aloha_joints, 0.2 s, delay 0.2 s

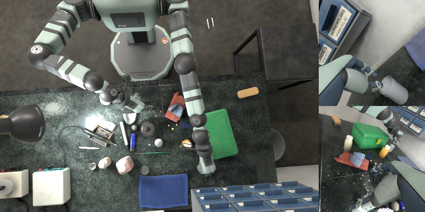R joints 114 24 82 95 46 -16 -42, 491 52 98, -26 27 -93, 73 68 -1, 79, tips 13 -7 104, 20 85 105, 6 85 105, -8 34 55. L joints 104 2 -26 29 -5 -14 27, 816 315 77, 42 10 -90, -87 -25 -43, 4, tips 13 -27 105, 13 -52 106, 5 -36 59, -9 -34 54. Torso joints 566. Camera 608 123 1036, -10 0 -100, 4 100 -1
[1.816, 0.027, -0.451, 0.498, -0.095, -0.252, 0.480, 0.05, 0.013, -0.027, 0.105, 0.013, -0.052, 0.106, 0.005, -0.036, 0.059, -0.009, -0.034, 0.054, 1.982, 0.424, 1.432, 1.654, 0.807, -0.283, -0.730, 0.98, 0.013, -0.007, 0.104, 0.020, 0.085, 0.105, 0.006, 0.085, 0.105, -0.008, 0.034, 0.055, 0.566]

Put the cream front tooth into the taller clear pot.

[2.016, -0.033, -0.462, 0.751, -0.125, -0.206, 0.463, 0.05, 0.013, -0.027, 0.105, 0.013, -0.051, 0.106, 0.005, -0.036, 0.062, -0.009, -0.033, 0.055, 1.981, 0.423, 1.432, 1.652, 0.807, -0.284, -0.730, 0.98, 0.013, -0.008, 0.104, 0.020, 0.085, 0.105, 0.006, 0.085, 0.105, -0.009, 0.034, 0.055, 0.566]
